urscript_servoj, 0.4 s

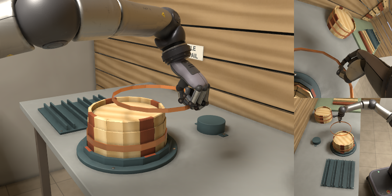R joints 122 56 48 68 -96 -87 97, 532 -456 153, 1 17 -99, -2 -99 -17, 0, tips 15 32 91, 16 43 92, 6 38 52, -8 36 47. Torso joints 724. Base. Camera -49 -771 380, 76 58 -29, 60 -80 0
servoj([2.1358, 0.9806, 0.8319, 1.1796, -1.6709, -1.5098, 1.6988])
rq_move(255)
set_thumb([0.015, 0.032, 0.091])
set_index([0.016, 0.043, 0.092])
set_middle([0.006, 0.038, 0.052])
set_ring([-0.008, 0.036, 0.047])
set_torso([0.724])
set_base([0.000, 0.000, 0.0000])

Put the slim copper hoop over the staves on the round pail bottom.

servoj([2.0898, 0.9301, 0.8872, 1.2837, -1.6978, -1.3826, 1.5510])
set_thumb([0.020, 0.057, 0.069])
set_index([0.022, 0.022, 0.071])
set_middle([0.005, 0.038, 0.053])
